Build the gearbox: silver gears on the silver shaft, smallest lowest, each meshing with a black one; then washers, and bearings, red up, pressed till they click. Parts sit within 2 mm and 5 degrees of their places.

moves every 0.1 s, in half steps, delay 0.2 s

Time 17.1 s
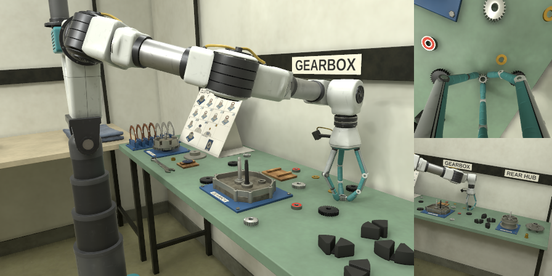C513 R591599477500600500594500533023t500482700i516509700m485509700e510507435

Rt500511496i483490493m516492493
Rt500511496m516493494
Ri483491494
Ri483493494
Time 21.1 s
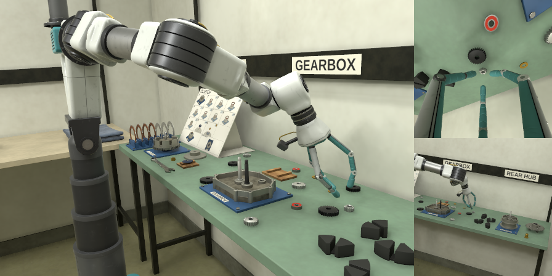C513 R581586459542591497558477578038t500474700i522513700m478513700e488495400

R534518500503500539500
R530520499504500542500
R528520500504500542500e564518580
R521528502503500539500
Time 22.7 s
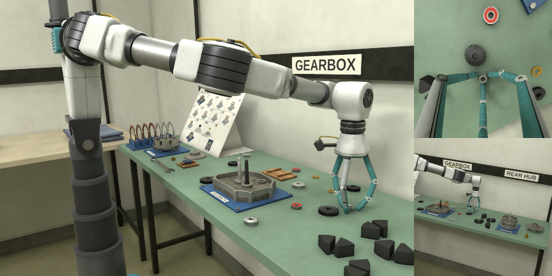C513 R588599459500600500563500578028t500479699i517510700m483510700e506503423

Rt500501499i498499499m502499499
Rt500505498i493496497m508495497
Rt500509496i487493494m514492494
Rt500513496i484491494m517490493
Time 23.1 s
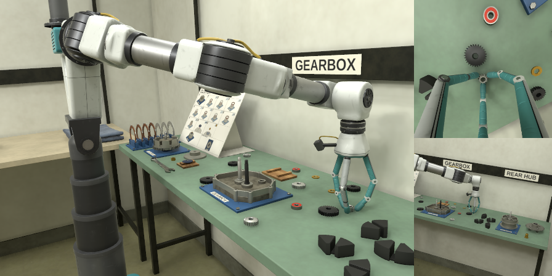C513 R588599459500600500563500578023t500482699i515509700m485509700e506503423

Ri486492495
Ri488494496m515489494
Rt500511497i488494496m515488494
Rm514488494
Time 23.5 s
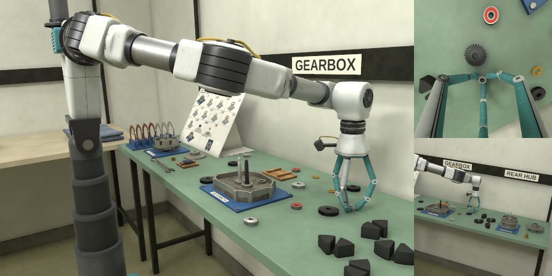C513 R588599459500600500563500578019t500483699i512507698m486510699e506503423

hold
hold
R496480502
R496462502501500498500
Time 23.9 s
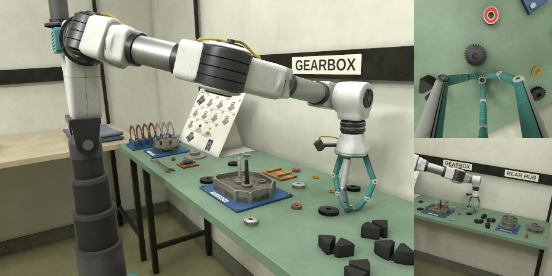C513 R588599459500600500563500578019t500483699i512507698m486509699e506503423

R496434502504500498500
R492412501510500495500i488495496m514487493
R482390506519498493500
R467378511529498488500
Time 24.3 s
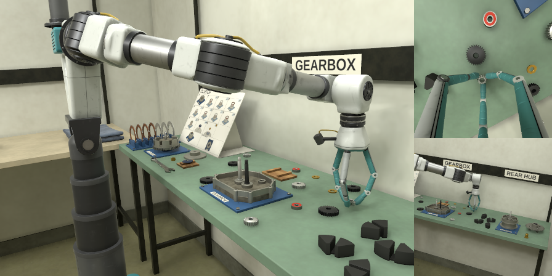C513 R588591459501600502563498578019t500483699i512507698m486509699e504500420

R447378523536498486500
R428390536538498483500
R409414552537498484500i490494497
R395436563532498487500
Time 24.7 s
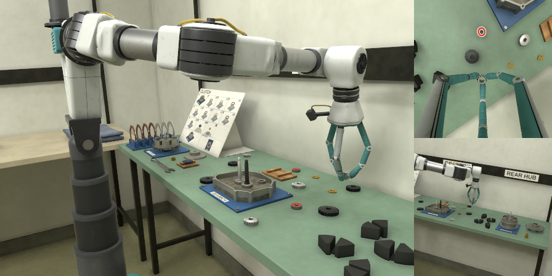C513 R583575462507598516562483577019t500483699i511507698m485508699e498494410

R387460572522496492500
R383476577
R382490581504496498500
R382496581500496500500
